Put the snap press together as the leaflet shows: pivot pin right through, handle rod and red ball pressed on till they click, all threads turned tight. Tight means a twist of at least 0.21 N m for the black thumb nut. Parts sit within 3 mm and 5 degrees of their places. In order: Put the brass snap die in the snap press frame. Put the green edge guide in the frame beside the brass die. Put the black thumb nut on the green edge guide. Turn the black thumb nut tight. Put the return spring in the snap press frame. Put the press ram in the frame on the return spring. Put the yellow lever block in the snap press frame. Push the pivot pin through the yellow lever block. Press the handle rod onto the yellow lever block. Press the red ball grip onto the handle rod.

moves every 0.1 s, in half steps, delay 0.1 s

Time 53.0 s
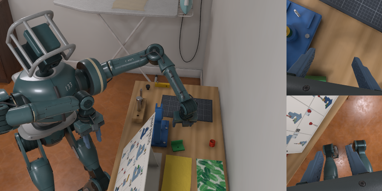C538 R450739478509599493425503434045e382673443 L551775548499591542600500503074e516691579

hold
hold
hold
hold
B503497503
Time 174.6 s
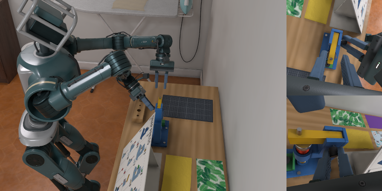C538 R514744540564562455488450414015e476660509 L522720552495591458401501514029e471697621

R502500501500500500511
hold
hold
hold
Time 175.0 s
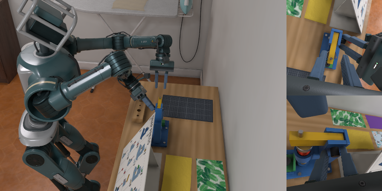C538 R515744540564562455488450414026e476660509 L522720553495591458401501514029e471697621

R498494501
R488484507
R474474517
R461464526
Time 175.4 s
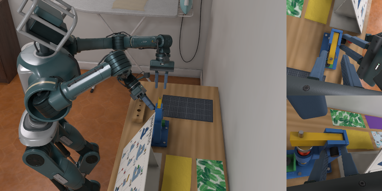C538 R514742540564562455488450414026e476659509 L522720552495591458401501514029e471697621

R456478522506506500507 L489504516507506496500
R451508510516516503500 L474512544517516491500
R451542498527526506512 L463526568525526485500
R456566487536534506500 L456546579532530483500
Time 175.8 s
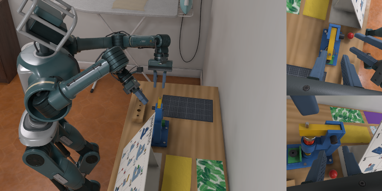C538 R504739545562565455484455412033e474657511 L519721557496593464402503519029e470697624

R465582479539538508508 L456560579535532481500
R468590476541540508500 L456564579535534481500
R470594474540540506500 L458564579535534481500
R474598474538538505500 L459566580535532481500
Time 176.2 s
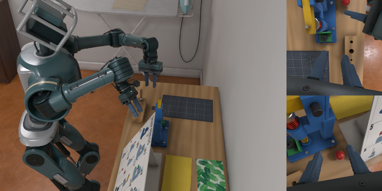C538 R496755541546580461461479410049e480666504 L510733574504599488410509543029e464700638

R482594476534532506500 L461566576533532481500
R492588477525524506500e515554469 L461566576533532481500
R499562483516514503500 L464566573530528482500
R500528492506506502500 L468568572527526485500
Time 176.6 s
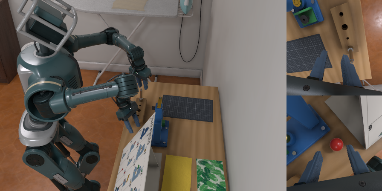C538 R492776535535590472441498419049e484678495 L501748591519598511425507566029e456703651

L475570563524522488500
R501498502500500500500 L485564552520518489500
L492548535512512493500
L497522516505504497500
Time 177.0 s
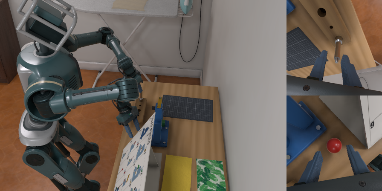C538 R492779534533590474439500421049e485680494 L496762604532592524438501578029e447707659

hold
hold
L500498500500500500500
hold
L504508501
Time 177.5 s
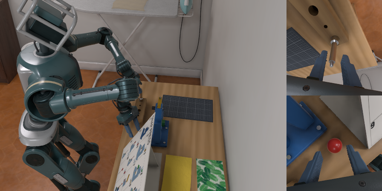C538 R492779534534590474439500421049e485680494 L496765607534591525440500580029e446708660

L511522505
L514532508
L514536510
L514534510
